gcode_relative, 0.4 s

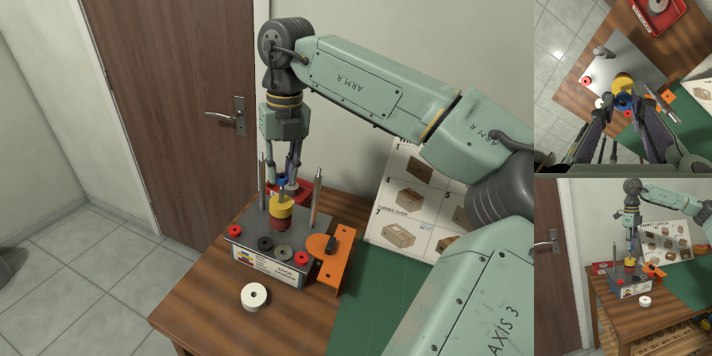R 660 168 240, 0 0 -100, 57 -82 0, 26. Base. Head 22 35. Camera 238 33 544, 76 30 -58, 37 -93 0

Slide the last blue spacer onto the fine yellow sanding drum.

G91 G1 X-0.3 Y0.3 Z-18.2 A0.0 B0.0 C0.0 S23.0
